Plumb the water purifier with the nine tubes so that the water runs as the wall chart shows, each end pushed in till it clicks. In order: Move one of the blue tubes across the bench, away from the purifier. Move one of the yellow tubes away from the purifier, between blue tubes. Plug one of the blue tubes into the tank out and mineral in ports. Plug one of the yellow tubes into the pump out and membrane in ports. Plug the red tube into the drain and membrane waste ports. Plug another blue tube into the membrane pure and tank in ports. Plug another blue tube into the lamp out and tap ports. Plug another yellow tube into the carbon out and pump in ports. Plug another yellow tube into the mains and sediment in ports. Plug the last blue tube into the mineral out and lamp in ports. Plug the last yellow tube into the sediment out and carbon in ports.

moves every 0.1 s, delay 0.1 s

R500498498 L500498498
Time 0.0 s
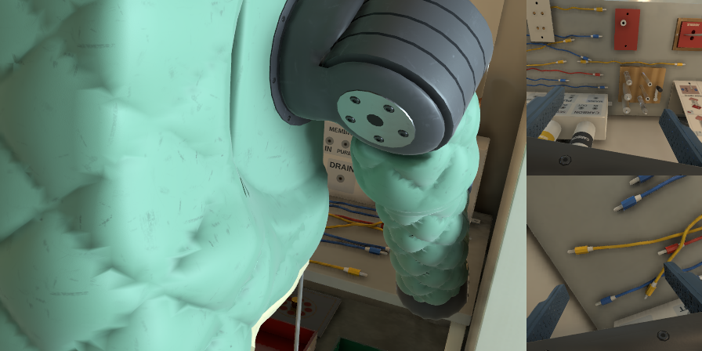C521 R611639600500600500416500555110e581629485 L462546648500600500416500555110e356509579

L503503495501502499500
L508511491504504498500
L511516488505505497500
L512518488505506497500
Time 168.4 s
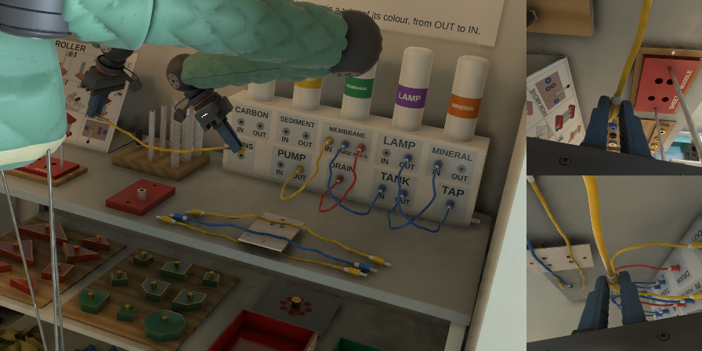C521 R499632632564577491514500599014e542549548 L403632676469593521443500418013e314536715

R512476492500481500500 L529477482500519500500e539493512
R512479494500481500500 L531480484500519500500e541494511
R512483498500481500500 L534484487500519500500e543495510
R511487501501481500500e510488478 L536487489500519500500e543494509
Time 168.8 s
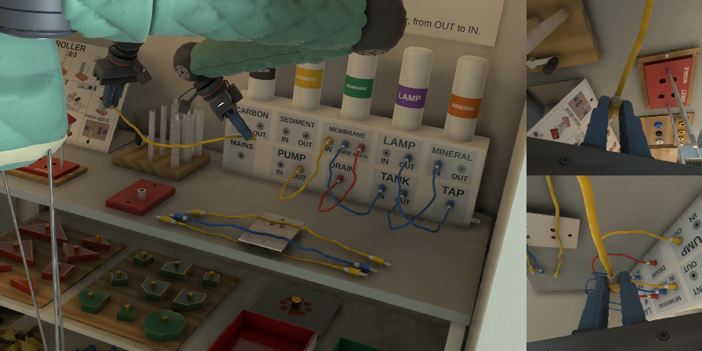C521 R505622629564576509486500599014e548536538 L416624669476593529422500437013e328533720

R510491505501481500500e509495478 L539491492500519500500e543495508
R511494508500481500500e507493481 L542494494500519500500e544495507
R510499511500481500500e505492487 L543497496500519499500e544494503
R509504514500481500500e504495489 L545499497500519499500e543495503
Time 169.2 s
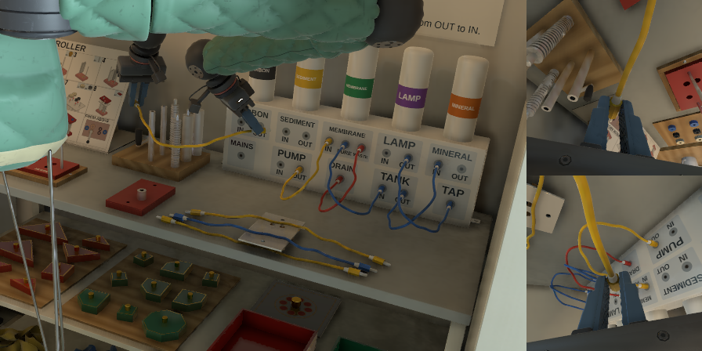C521 R510620632559576526458500591014e552531529 L434621666485593535407499462013e347531723

R508510517500481500500e503500493 L547499500500519499500
R508515521501481501500e502503496 L551499502500520499500
R508522524501481501500 L552500504500519500500
R508527526501481500500 L554500506500519500500
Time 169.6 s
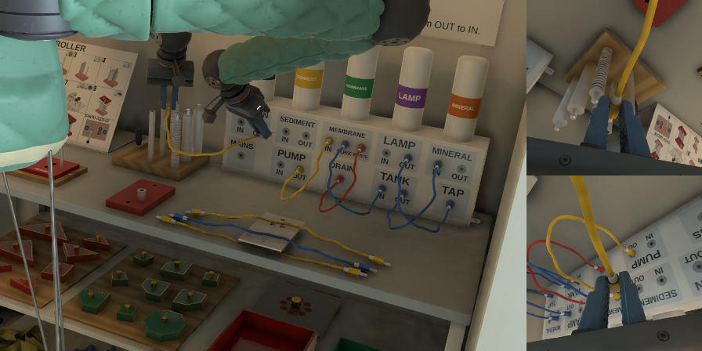C521 R514626641549577542435500576014e553529525 L455621666496593537400500490013e365528723

R508533528500482500500e496518510 L555500508500518499500e537495496
R507537531500482500500e494517516 L556500509500518499500
R506539533501482501500e492521519 L557500510500518499500
R506539531501483501500e491522520 L555501511500518499500
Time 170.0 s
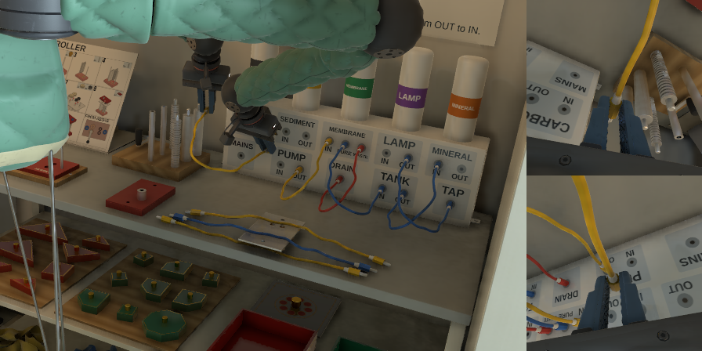C521 R518640654536577553417501555014e552535528 L479622670506593537402499517013e380526721

R507536530500485500500e490521521 L548503513500515499500
R506532527500489500500e488521524 L536507514501511499500
R505522520501494500500e489516522 L521509513501506499500
R503513513e491513517 L509508510
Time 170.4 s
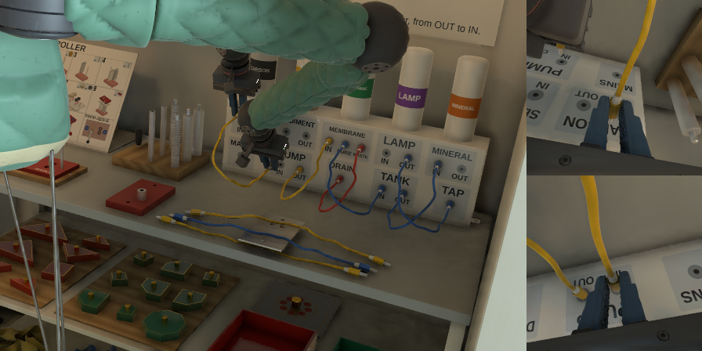C521 R521656667524577559407500538014e549542536 L498625676514593535407500537013e391525719

R502506505 L501504505
hold
hold
hold
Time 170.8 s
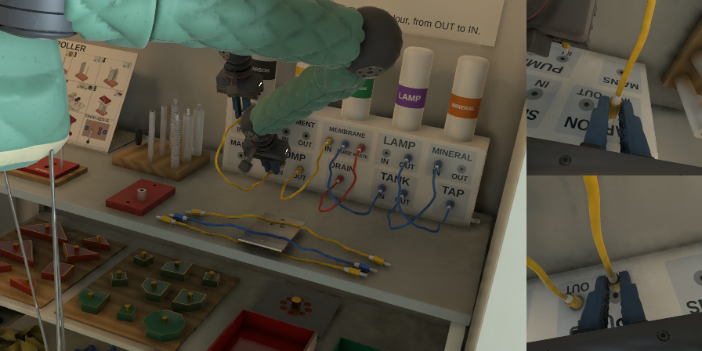C521 R522658669524576560407500537014e547545538 L499627678514593535407500537013e392526719

hold
L500499499
hold
hold
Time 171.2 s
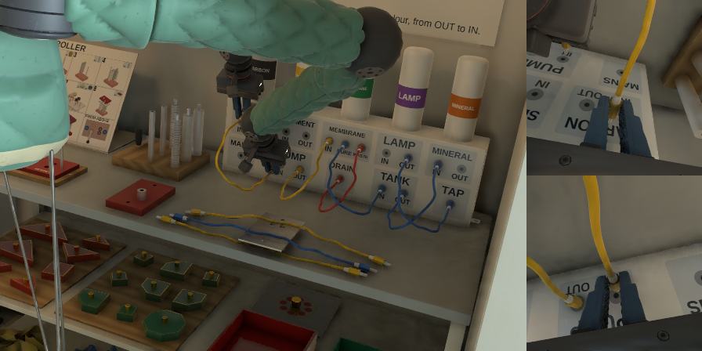C521 R522659669524576560407500537014e547545538 L499627678514593535407500537013e392526719

hold
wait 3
R502497499
R504496500500499500500
R505496501
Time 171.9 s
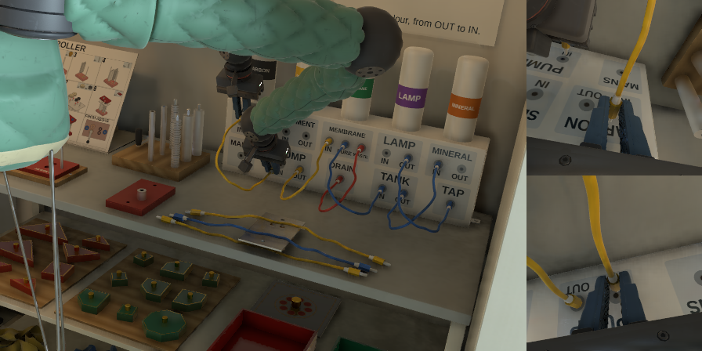C521 R522658669524576560407500537014e547545538 L499627678514593535407500537013e392526719

R504497501500499500500
R502497502
R502498504
R502498507
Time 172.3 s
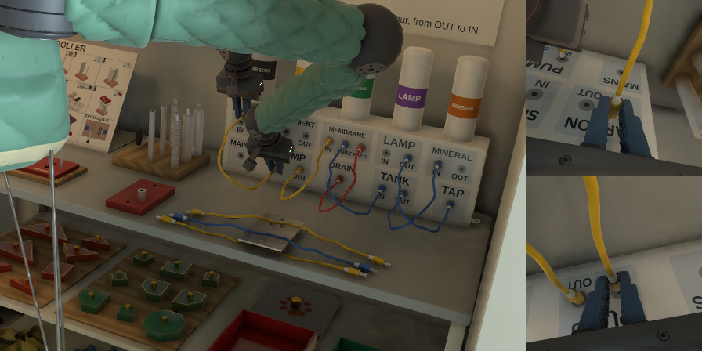C521 R524658671523576560407500536014e547544539 L499627678514593535407500537013e392526719

R503498508
R504498510
R505498511
R505498512e492500516
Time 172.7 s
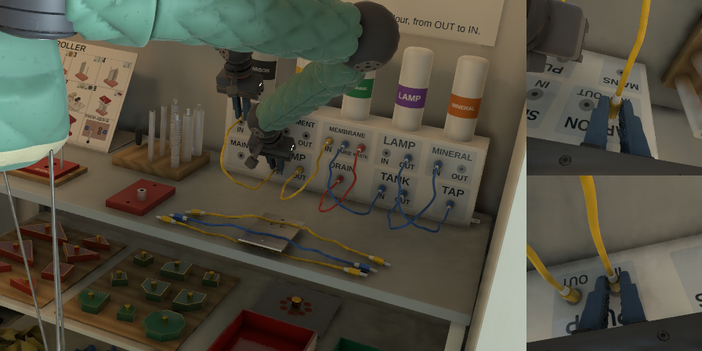C521 R525658673523577559407500536014e546543541 L499627678514593535407500537013e392526719

R505498512e493503513
R504499508
hold
R502499503
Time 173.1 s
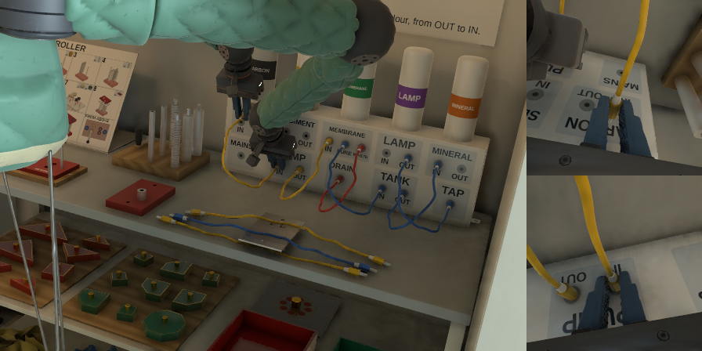C521 R526657675523578559407500536014e545542544 L499627678514593535407500537013e392527719

R501499501
R501499500
hold
hold
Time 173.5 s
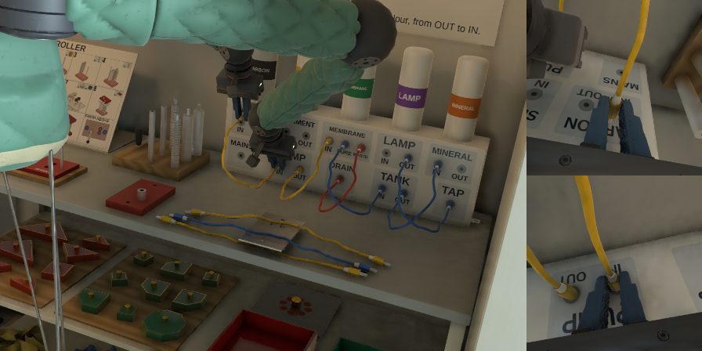C521 R526657675523577559407500536014e546543543 L499627678514593535407500537013e392527719

hold
hold
hold
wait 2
R500498498500500500500
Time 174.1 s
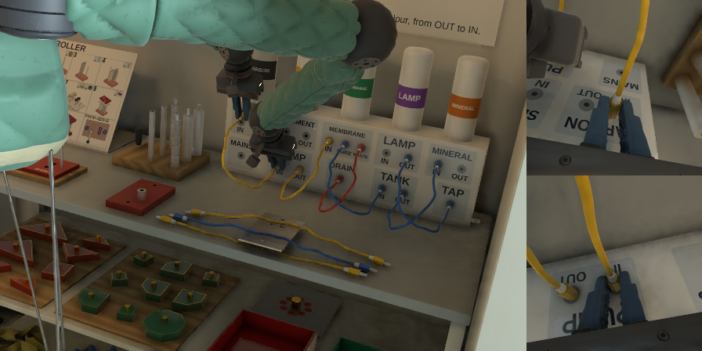C521 R526657675523577560407500536014e546543543 L499627678514593535407500537013e392526719

hold
hold
hold
hold
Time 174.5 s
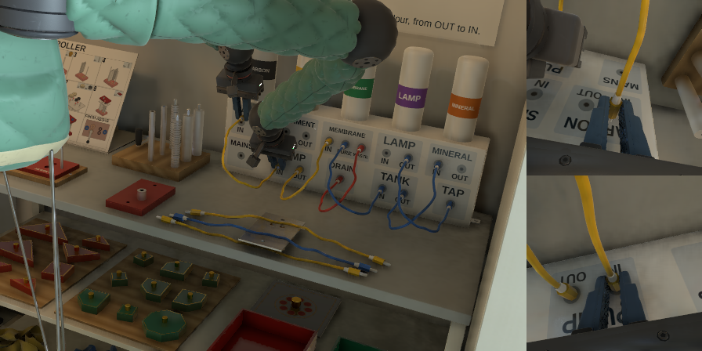C521 R526657675522577559407500536014e546542543 L499627678514593535407500537013e392526719

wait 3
R500498498500500500510
R500498499
R500499500501500499500
hold
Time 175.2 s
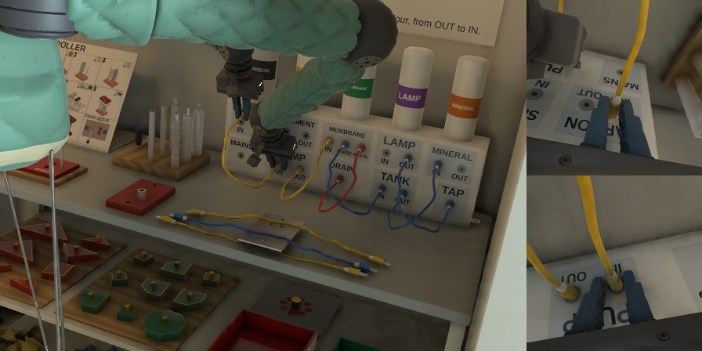C521 R526657675522577559407500536024e546542543 L499627678514593535407500537013e392526719

hold
hold
R499498498
hold
R499497496
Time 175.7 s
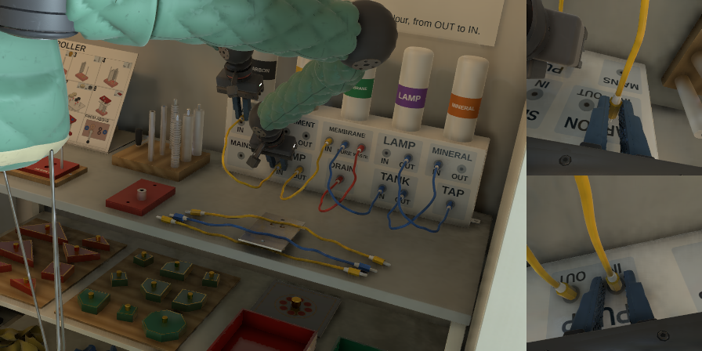C521 R526657676523577560407500535024e546543543 L499627678514593535407500537013e392526719

R498493493
R498487490
R501476483e505482493
R507466477500501500500 L501498497
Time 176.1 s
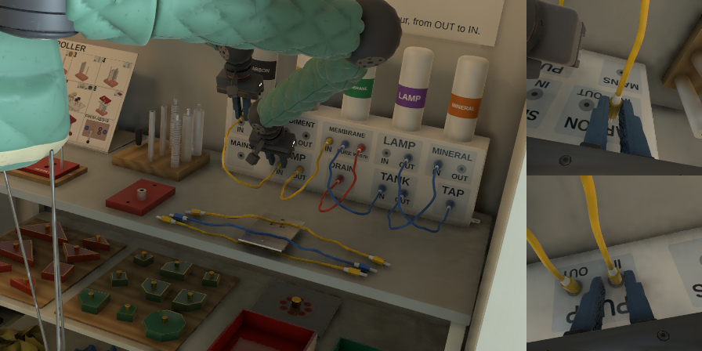C521 R526654673523577560407500535024e547541541 L499627678514593535407500537013e392526719

R517458475 L505499494
R523459475 L511502490
R525461477e507466480 L519508488
R522467480500501500500e504469485 L523514489
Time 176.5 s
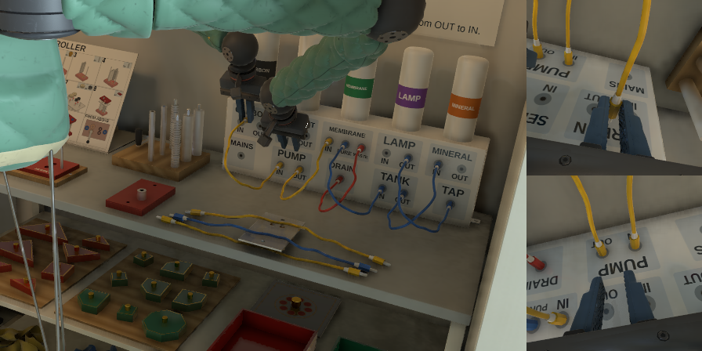C521 R533637663524576560407500536024e552528529 L503628676514593535407500537013e395527718

R516475486e501478493 L517515495
R508485491e500487497 L507513501499500500500
R502492496e499496502 L500506502
hold
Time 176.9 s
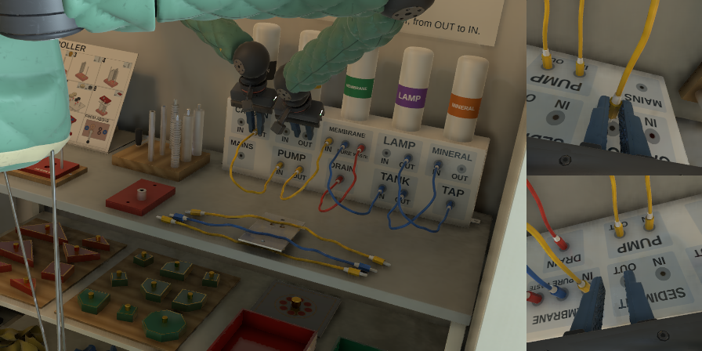C521 R539628658524576560407500537024e554517522 L509635674513593534407500537013e403531716

hold
hold
hold
hold
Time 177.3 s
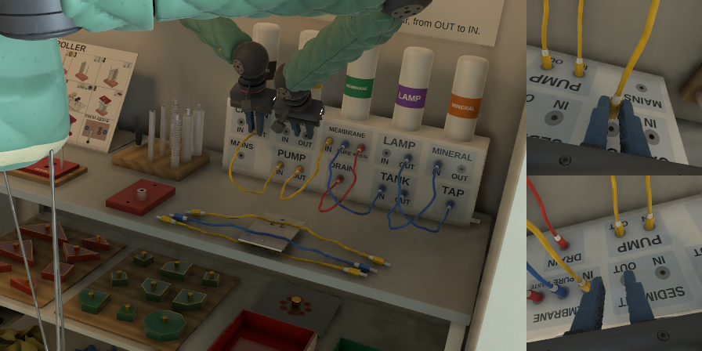C521 R539628658524576560407500537024e554517521 L509635674514593534407500537013e403531716

R500499498 L500499499
L500499499
R499499498
L500498498
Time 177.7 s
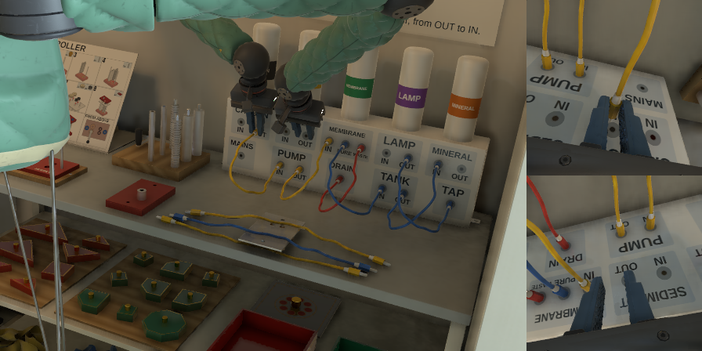C521 R539628657524576560407500537024e554517521 L509635674514593534407500537013e403531716

hold
hold
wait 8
L498497500
L496497502
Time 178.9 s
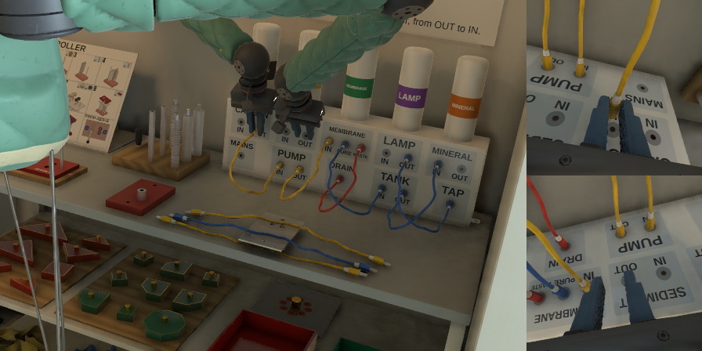C521 R539628657524576560407500537024e554517521 L509635674514593534407500537013e403531715

L496497503
L497497504
L500497505
L502498506
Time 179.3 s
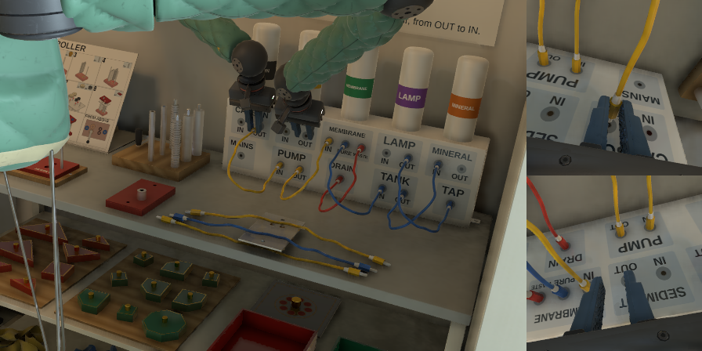C521 R539628657524576560407500537024e554517521 L508634676514593534407500537013e401531716

L503498507
L503498508
L503498509
L504498512
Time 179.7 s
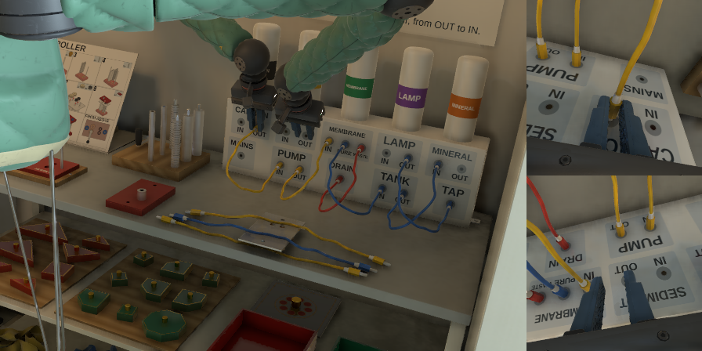C521 R539628657524576560407500537024e554517521 L509634680514593534407500537013e400530716

L504499511
L504499511
L503499508
L503499507
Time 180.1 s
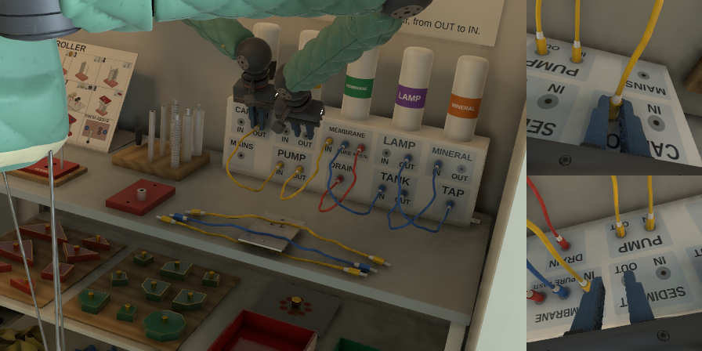C521 R539628657524576560407500537024e554517522 L510634681513594532407500537013e399531717

L502499504
L501499501
hold
L500499501
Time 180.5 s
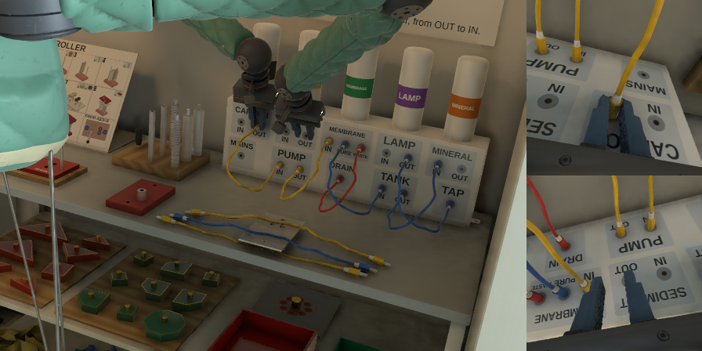C521 R539629657524577560407500537024e554517522 L510634681513593533407500537013e400531716

hold
hold
L499498498500500500500
hold
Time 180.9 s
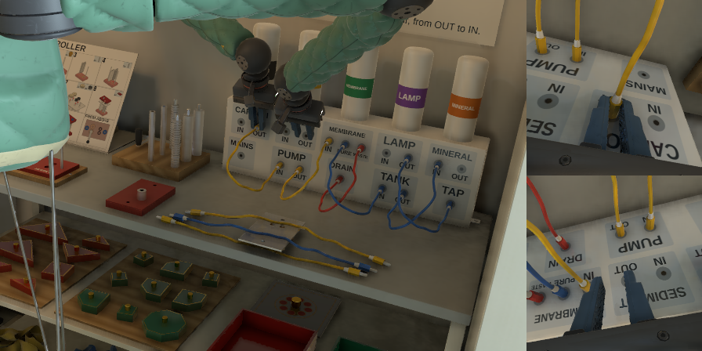C521 R539628657524576560407500537024e554517522 L510634681514593533407500537013e400531717

hold
hold
hold
hold
hold
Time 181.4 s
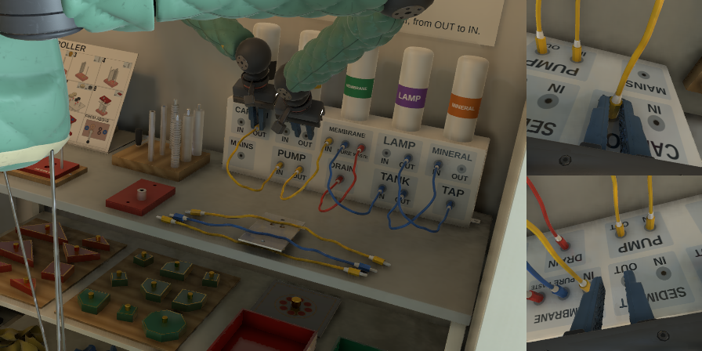C521 R539628657524576560407500537024e554517521 L510634681514593533407500537013e399530717

hold
L499498498500500500510
hold
hold
hold
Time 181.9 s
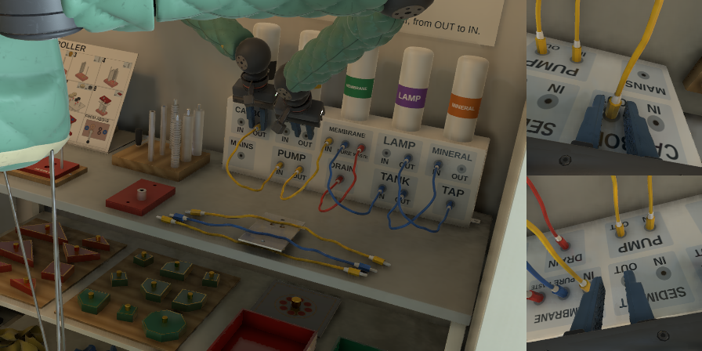C521 R539628657524576560407500537024e554517521 L510634681514593533407500537023e399530717

L500497498
L500492498502500500500
L498486495502499500500
L491481486502494500500
R502498496500502500500 L486481480502489501500
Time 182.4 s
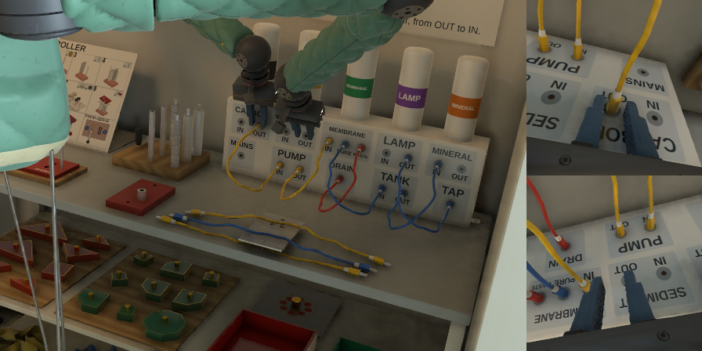C521 R539629657524576560407500537024e554517521 L509631681514593535407500537023e399529717

R509497486500507500500 L485487480502488502500
R518496475500513500500e504508488 L486494483503488502500
R523496468500518501500e505507483 L487499484503488501500
R524496467500519500500e504506485 L488499485502488501500
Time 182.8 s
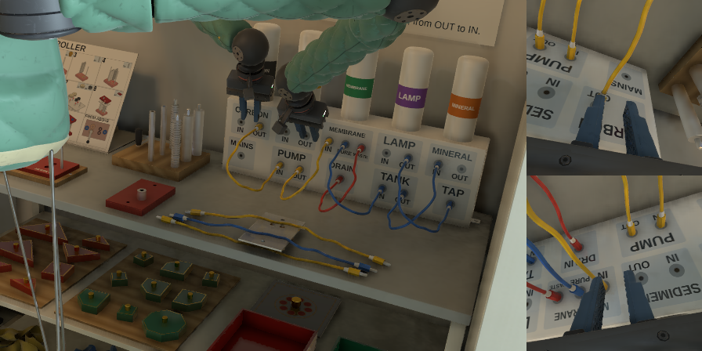C521 R543628652530577557412500547024e555518517 L503626673506592539402497521023e402528716

R525496466500520500500e504506484 L485499482503485502500
R523495467500519500500 L482499479503483502500
R522496467500519500500 L481500477503482502500
R522497466500519499500e503506488 L482500476504481502500e523507493
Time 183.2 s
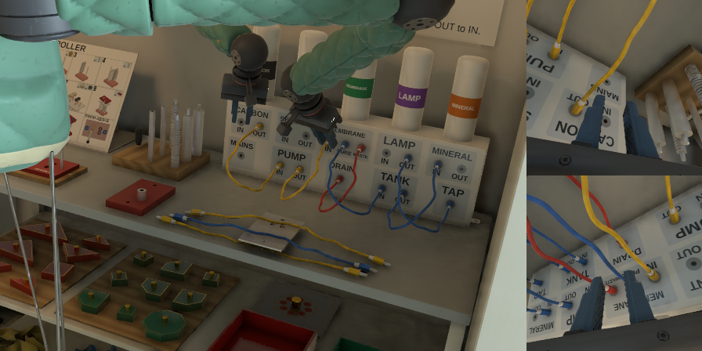C521 R554626638544577546428499570024e557519507 L497626666495590543400495499023e406530714

R522497466500520499500e502504490 L483499474504481502500
R520497467500520500500e502505490 L484498475504481502500
R517499467499519500500e502507490 L485499475504481503500
R518498466499520500500e501506492 L486498474503480503500
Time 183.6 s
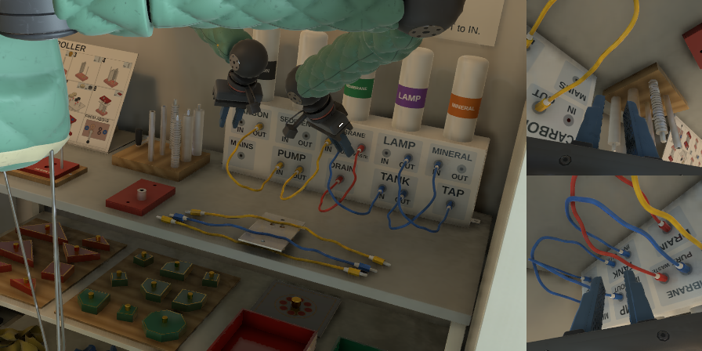C521 R562626624556577532451499587024e558520500 L489626656481587545405494471023e413532711

R516500468500519500500e501507493 L487500474503481502500e525498488
R514502468500519500500e501509494 L487502475504481502500e528493486
R514505467500519499500e501511496 L489504474504481502500e527497486
R512511467499519500500e501515497 L489511473503481502500e526501486
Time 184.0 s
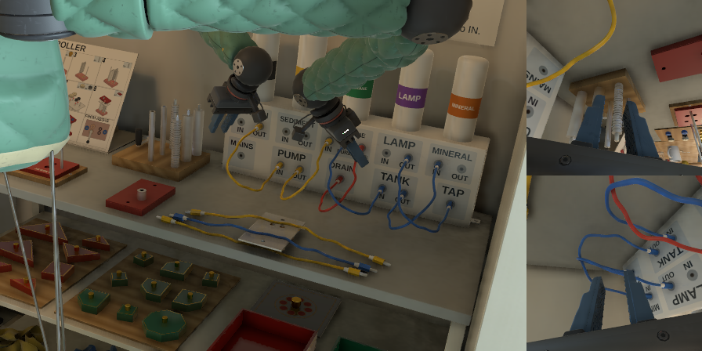C521 R570626610562577514479500598024e559522494 L484627646465584542417494444023e422532707

R510514469500519500500e501517498 L491514473503482502500e525506486
R509519468500520500500e499519499 L491518473503481502500e520519487
R508524468499520500500 L492523473503481502500e517528488
R507527469499519499500 L494527472503481502500e517530487
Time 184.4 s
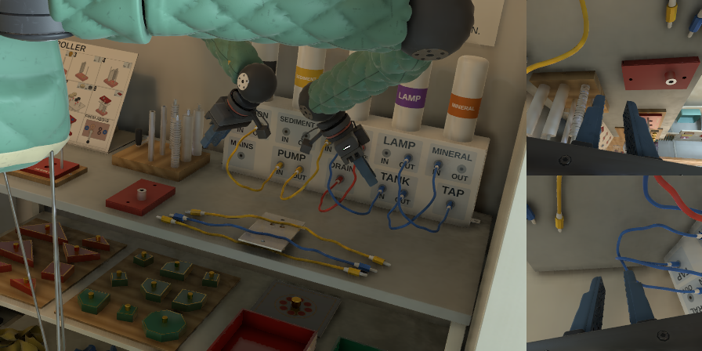C521 R575633596564577496507500600024e559527490 L480633634452581534436495423023e431535702

R505530470500519499500 L494531472503481502500
R505530470500519500500e499526501 L495530472504481501500
R504532471500518500500e498528504 L495531474504482501500
R504531474500516500500e498526502 L496531477503484501500
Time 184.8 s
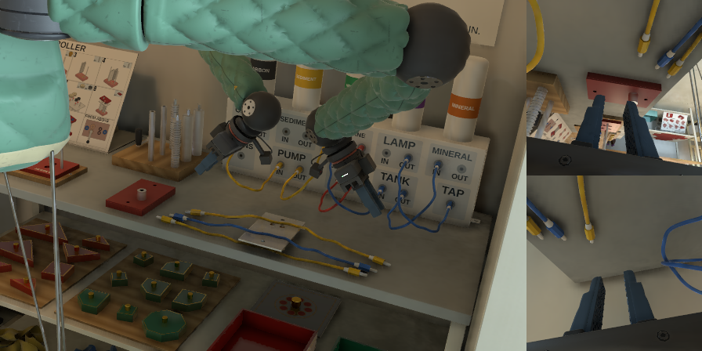C521 R578646582560577477535500594024e559537488 L477646622442578523461498408023e437547696

R501524484500510500500 L497525486501490501500
R499516494500504500500 L498517494
R498506500 L499507499
hold
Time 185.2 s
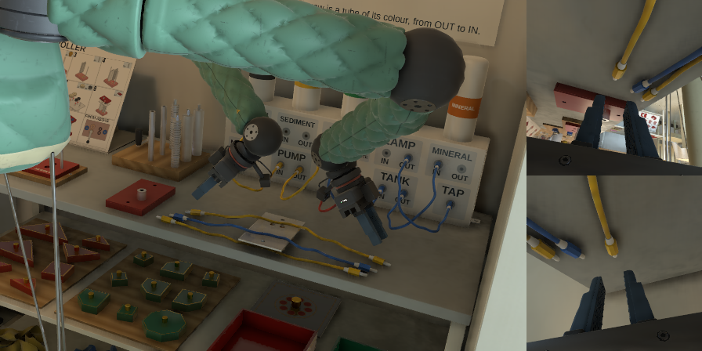C521 R579657575555577468550500587024e558544487 L477657615437576516476500403023e439557693

L498499500
hold
hold
hold
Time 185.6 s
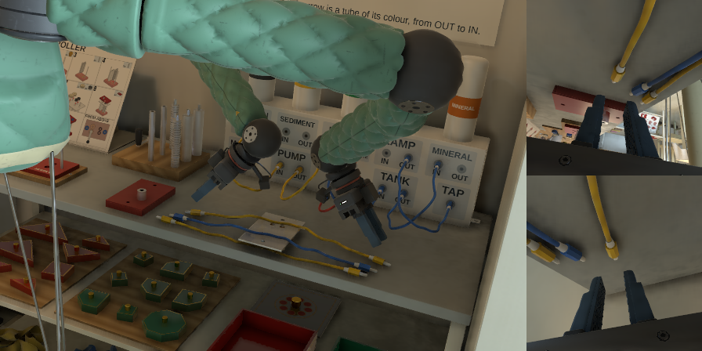C521 R579658575555577468550500587024e558545487 L477658615437576516475500403023e439557693

L498499502
R498498502
L498499502
hold
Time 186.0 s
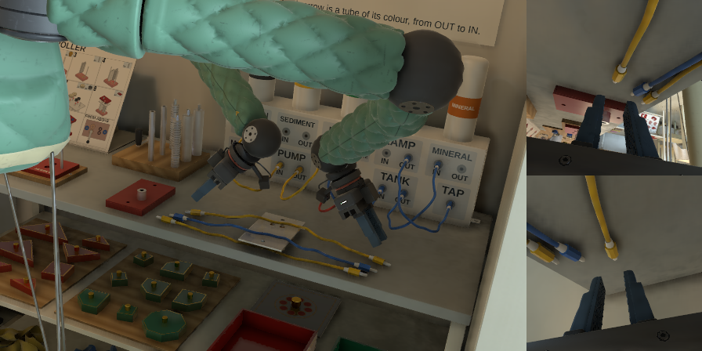C521 R579658575555577468550500587024e558545488 L476658616437576516475500403023e439557693

R498498500
hold
R499501500 L499500499500500499500
R500507500500501499500 L499502500500501497500
R500513501 L500506500499501495500
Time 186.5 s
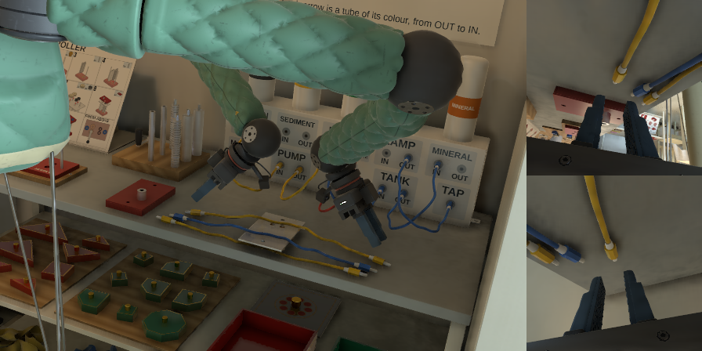C521 R579659575555577468550500587024e558545488 L476658616438577516475500403023e439557693

R499519501e497515515 L501511500497502491500
R499520501e497514515 L501515500497503490500
R499516501 L500517500
R499509500 L499516500500500497500
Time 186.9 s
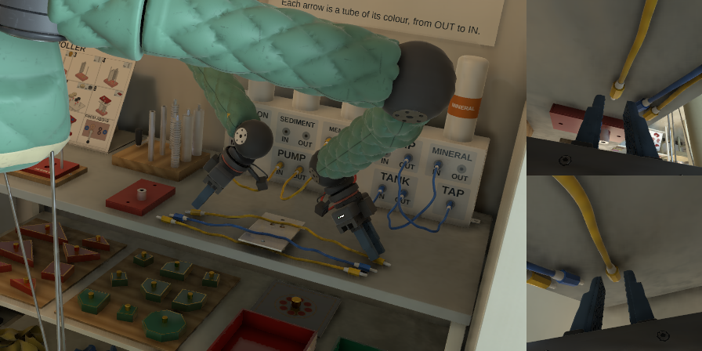C521 R579667576556576468551500586024e558549491 L477664616448584515472500404023e436558695

R499502500500500500500 L499511500500500499500
R499499500 L498506500
L499502499
L499500500
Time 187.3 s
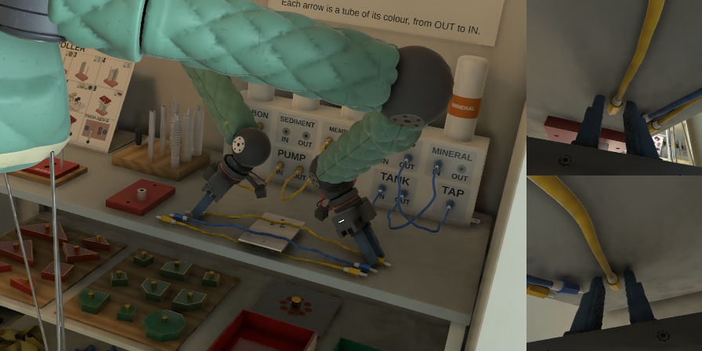C521 R579669576556577468551500586024e557551492 L477669616448584515472500404023e436561694

hold
R498498500500500500477 L499499501500500499477
L499499500
L499499500500500500500
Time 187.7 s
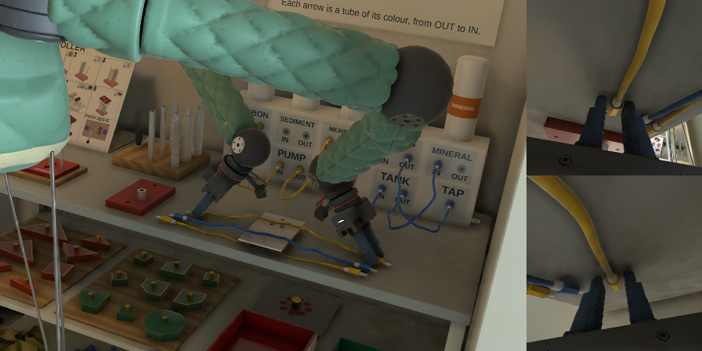C521 R579669576556577468551500586024e557551492 L477669616449585515472500404014e436562694

hold
hold
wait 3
R499492500 L498492500
R499483501 L498483501
